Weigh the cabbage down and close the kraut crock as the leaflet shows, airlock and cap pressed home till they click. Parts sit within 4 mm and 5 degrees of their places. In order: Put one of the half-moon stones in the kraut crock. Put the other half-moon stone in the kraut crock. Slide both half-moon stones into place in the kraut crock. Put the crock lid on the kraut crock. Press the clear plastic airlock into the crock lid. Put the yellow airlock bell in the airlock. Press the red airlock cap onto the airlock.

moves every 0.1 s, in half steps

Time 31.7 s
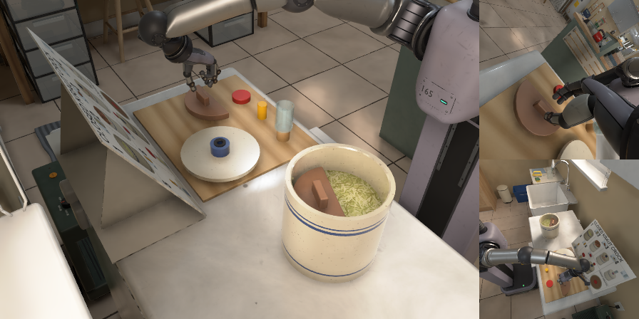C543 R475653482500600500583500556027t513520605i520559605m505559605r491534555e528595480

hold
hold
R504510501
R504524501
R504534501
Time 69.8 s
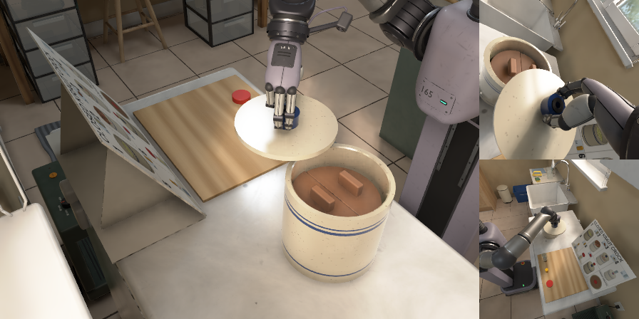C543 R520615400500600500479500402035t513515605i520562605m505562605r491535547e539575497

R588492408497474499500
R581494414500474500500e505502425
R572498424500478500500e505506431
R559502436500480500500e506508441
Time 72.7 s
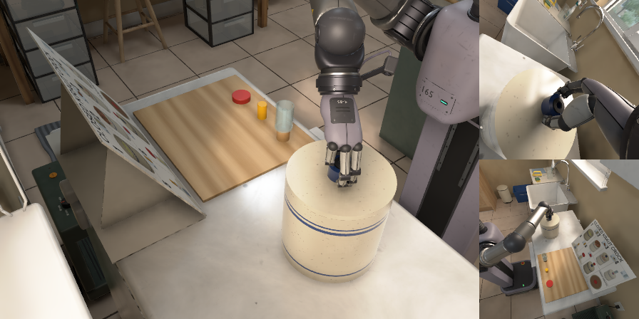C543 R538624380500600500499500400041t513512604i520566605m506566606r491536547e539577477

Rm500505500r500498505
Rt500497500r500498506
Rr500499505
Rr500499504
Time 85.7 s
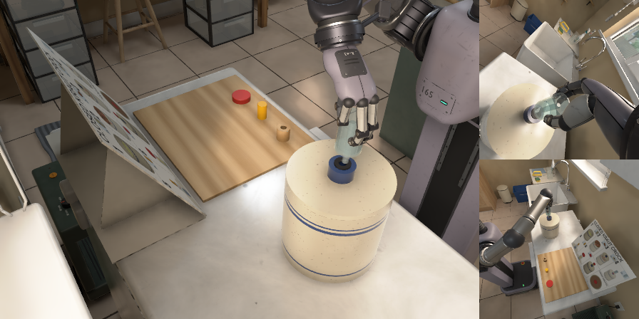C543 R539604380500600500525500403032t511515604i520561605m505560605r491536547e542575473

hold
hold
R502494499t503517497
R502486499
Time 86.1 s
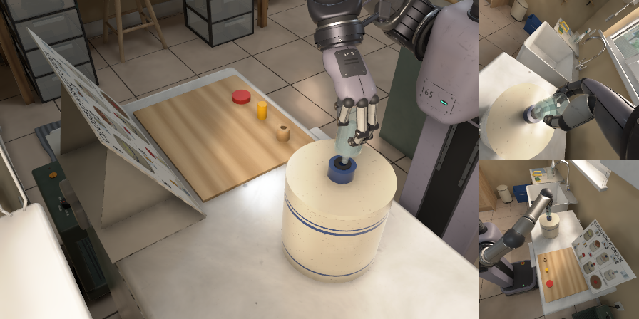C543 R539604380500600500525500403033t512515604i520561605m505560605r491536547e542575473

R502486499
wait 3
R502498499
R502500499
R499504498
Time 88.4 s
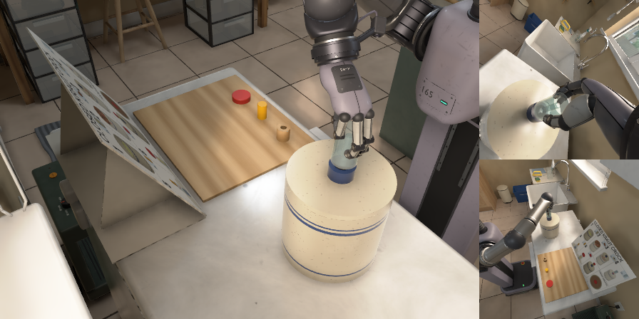C543 R538610379500600500525500403033t512515604i520561605m505560605r491536547e541576474

R502506499t501522495i499489497m500490497
R502510499t503532489i498483495m500485494
R502514499t504535488i498482495m500484494
R504512499t505536487i498481495m500483494
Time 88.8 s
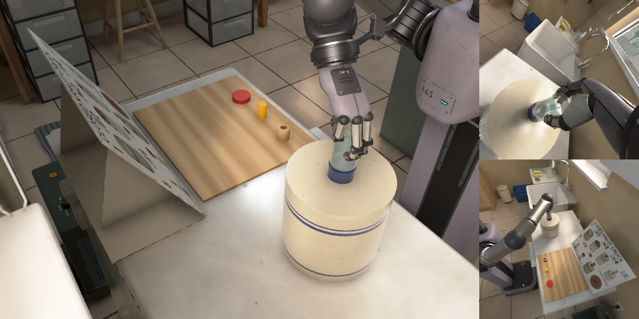C543 R538611379500600500525500403031t511516604i520560605m505560605r491536547e541577474

R504514501
R504518499
R504522499
R504524499
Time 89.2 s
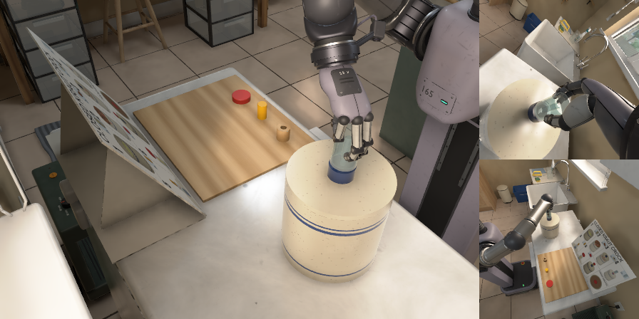C543 R538611380500600499524499403031t511516604i520560605m505559605r491536547e540577474

R502526499
R504524499i498482495m500482493
R504514499
R504504499
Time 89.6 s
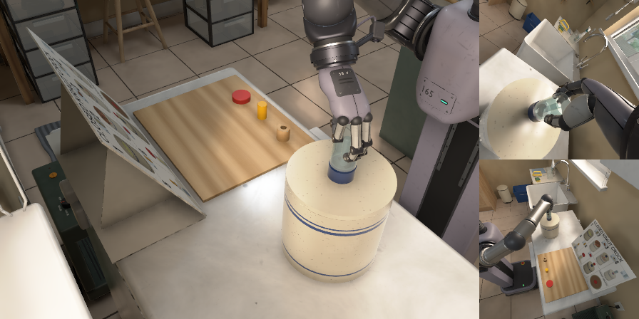C543 R538611380500600499524499403031t511516604i521560605m505560605r491536547e540577475

R506494498
R506488498
R506488500
hold
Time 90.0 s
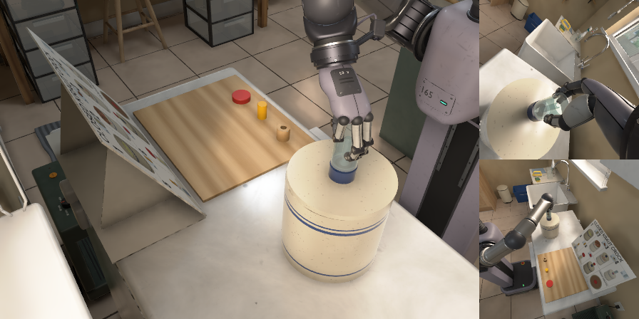C543 R538611379500600500525500403031t511516604i521560605m506559605r491536547e541576474

hold
hold
hold
hold
R503498501
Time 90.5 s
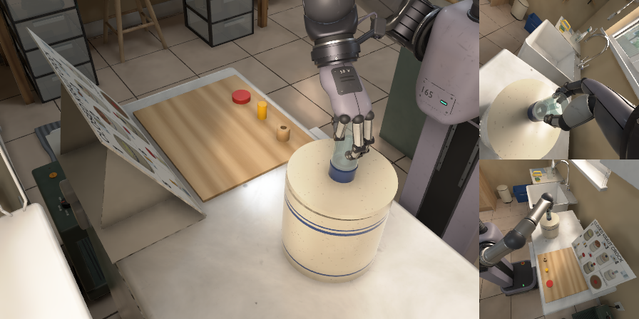C543 R538610379500600500525500403031t511516604i521560605m506559605r491536547e541576474

hold
hold
hold
hold
Rt503529491i497486496m499485494
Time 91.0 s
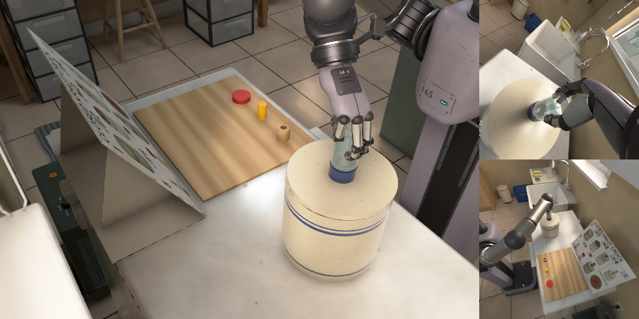C543 R538611379500600500525500403031t511516604i521560605m506559606r491536547e541576474

Rt501512498i499494499m500494498
Rt500499500i500501500m500501500
Rt500498500i501502500m500502500
Rt500497500i500503500m500503500
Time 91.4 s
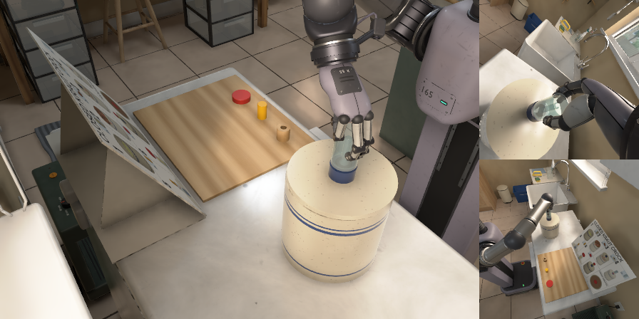C543 R538610380500600500525500403036t511513605i521562606m506562606r491536547e541576474

Rt500497500i500504500m500504500
Rt501493500i499509500m500509500r500499503
Rt501495500i499507500r500499504
Rt501497500r500499504
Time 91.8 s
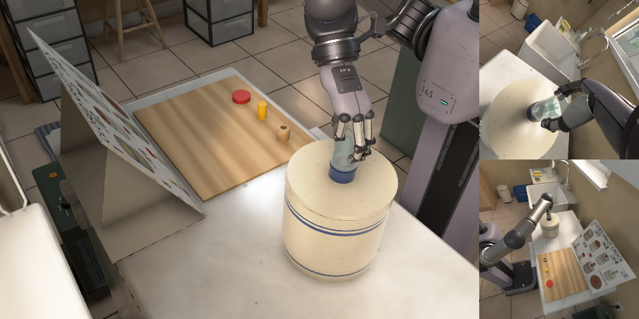C543 R538610380500600500525500403050t512508605i521570606m506570606r491535550e541576474

Rt501500500m499501500r500499505
Rr500499504
Rr500499504
hold
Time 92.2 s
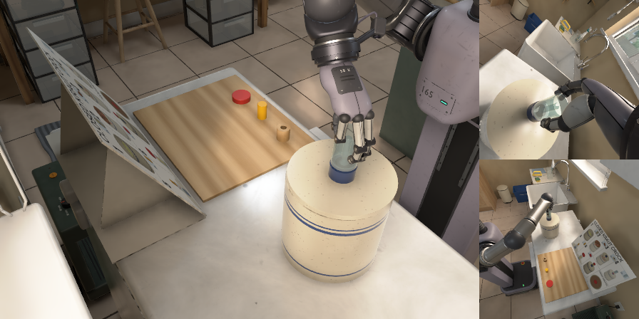C543 R538610380500600500525500403050t512508605i520570606m505570606r492534554e541576474

hold
R502476499
R501450502
R497430516500498500500
R492428539500496500500t500504500i500496500m500495500
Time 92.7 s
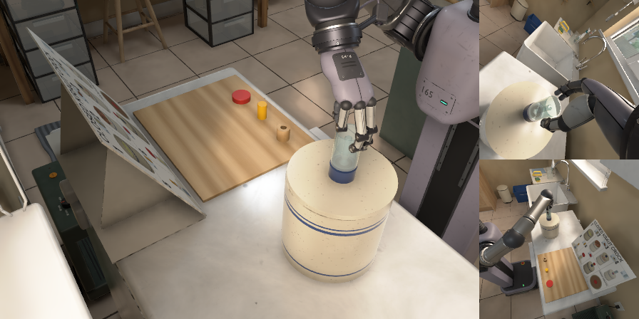C543 R538604380500600500525500403050t512508605i520570606m505570606r492534556e543575474

R479452572500494500500t500505500
R470480600500492500500i500496500m500494500
R467508616500490500500t500504500i500496500
R468524620500488500500t500504500m500497499e469526611
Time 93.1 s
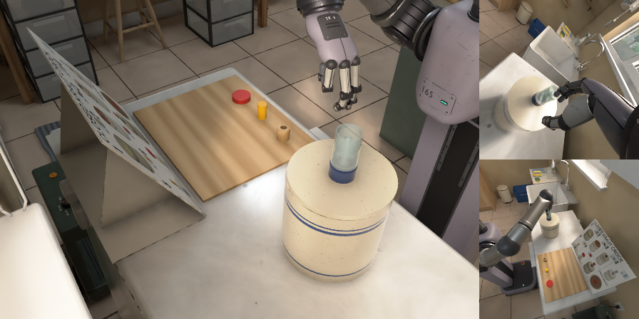C543 R533598396500600500529500404040t512513605i520566606m505564606r492534556e540574487

R468538616500488500500t501514498i499492499m500493498r500500498e472538608
R469548611502488499500t500503499i499497499m500499499r500500499e477544602
R468556609502490499500t500498500i500501500m500502500r500500501e484546598
R470558607502490499500r500500501e491550595
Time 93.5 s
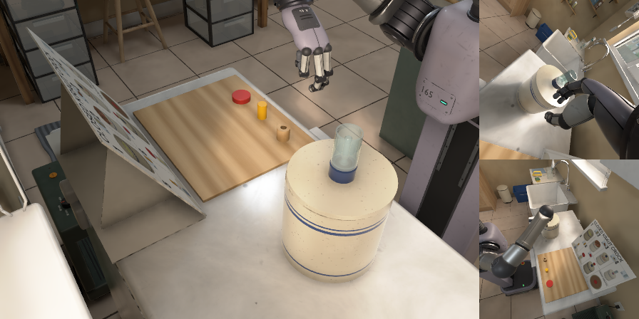C543 R527606416500600499536499407030t513519604i520561605m505561605r492534555e536581506

R470560607503490501500e496554592
R470558607501490502500t500499500
R470558607500490500500
R470558607502490499500
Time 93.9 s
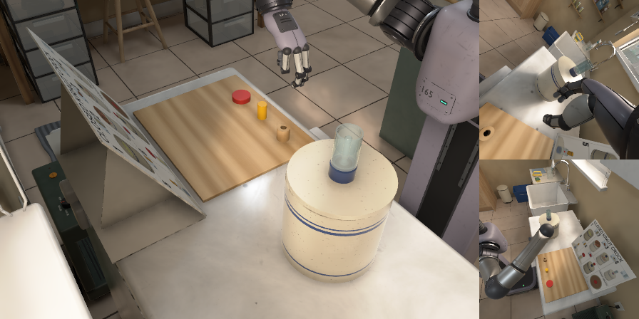C543 R522617436500600499541499409036t513515604i520564605m505564605r492534555e536591522

R470560607502490499500
R469560605502490499500
R470564602502490499500
R471570598502490499500
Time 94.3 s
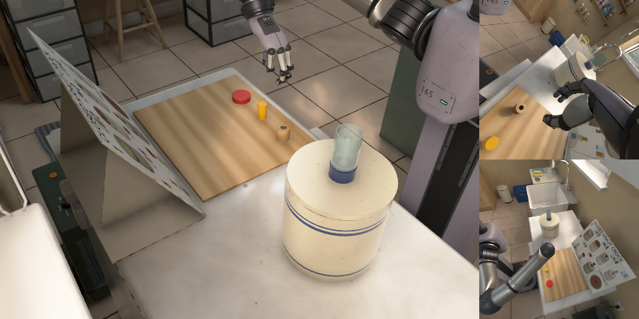C543 R516628455500600499547499412036t513515604i520564605m505564605r492534555e540601535

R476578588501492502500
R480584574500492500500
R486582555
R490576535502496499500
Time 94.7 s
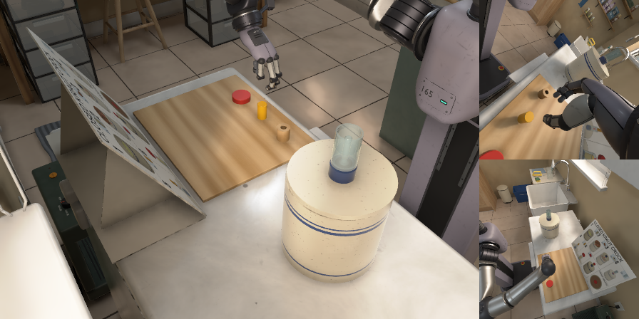C543 R512643469500600499551499414036t513515604i520564605m505564605r492534555e544610543

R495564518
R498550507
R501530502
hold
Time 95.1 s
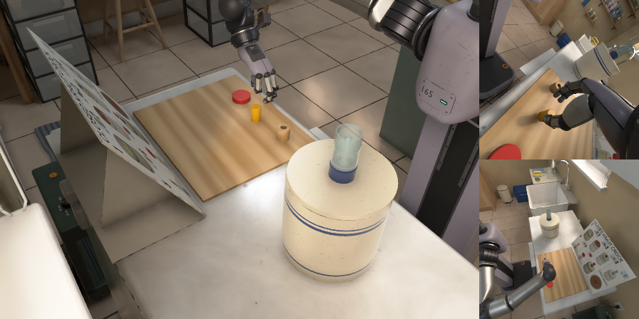C543 R511652471501600500552500414036t513515604i520564605m505564605r492534555e546613544

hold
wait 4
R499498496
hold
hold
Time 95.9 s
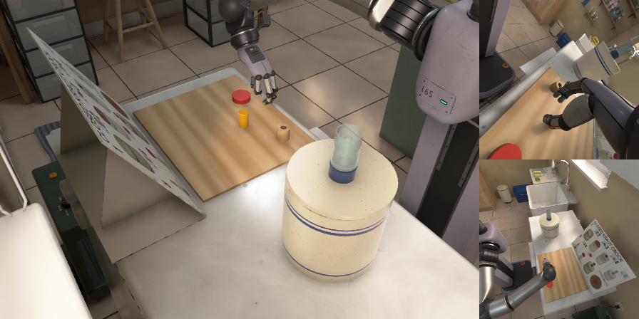C543 R511653471500600500552500414036t513515604i520564605m505564605r492534555e545613544

hold
hold
R488500489
R474500477
R460500467
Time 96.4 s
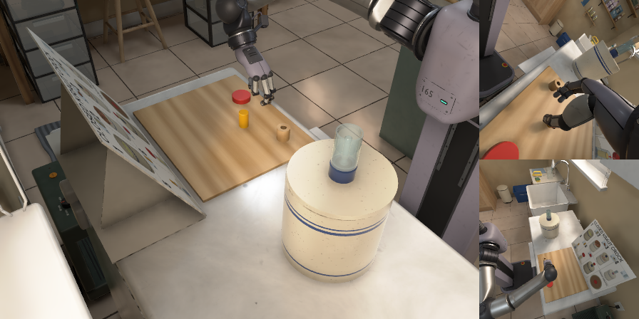C543 R509653470500600500552500414036t513515604i520564605m505564605r492534555e544612542

R455498464
R458498469
R468498475
R482498485
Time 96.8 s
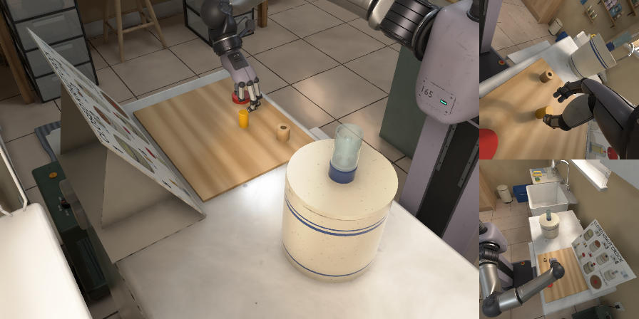C543 R501653464501600500552500414036t513515604i520564605m505564605r492534555e538607535

hold
hold
hold
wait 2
R501514497
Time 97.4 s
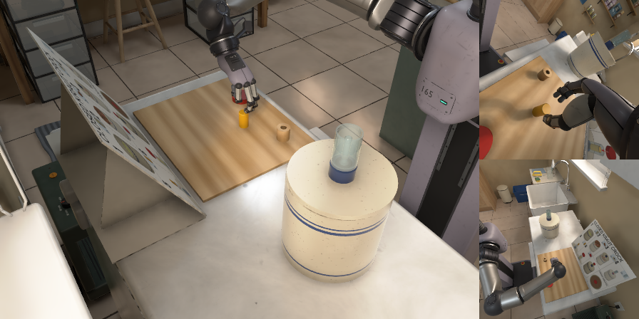C543 R500653464500600500552500414036t513515604i520564605m505564605r492534555e538607534

R501530496
R501536497
R501530497e498512501
R502518499e498512501
